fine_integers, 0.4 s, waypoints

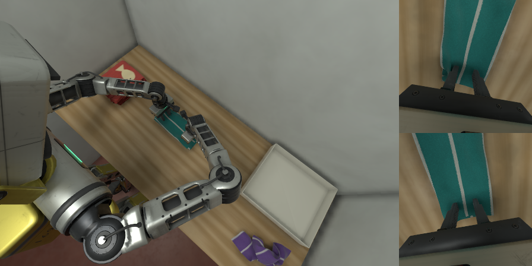R 454 -127 800, 0 10 -99, 100 -3 0, 34. L 456 45 801, 0 -10 -99, -100 3 -1, 33. Base. Camera 216 -298 1653, 31 17 -94, 64 -77 8
45420,-12701,79958,-21977,-21364,-1112,3430,45564,4468,80101,21395,-22029,1154,3306,0,0,0

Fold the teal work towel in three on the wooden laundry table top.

45418,-12702,79762,-22023,-21373,-1128,3430,45572,4485,79769,21382,-21993,1042,3306,-26,1,0
